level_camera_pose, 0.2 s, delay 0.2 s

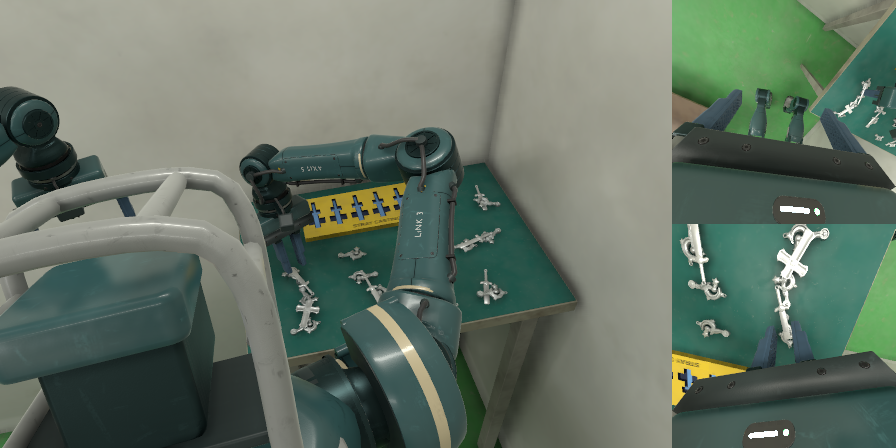R -132 728 662, 16 96 -22, -81 0 -58, 22. L -395 511 529, 0 100 0, 89 0 45, 110. Base. Camera 773, -5 69 72, 100 7 0
R467682415516596478419500442022 L401628382500600500589500545110 B500500500

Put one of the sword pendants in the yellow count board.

R467686415514596476418498442022
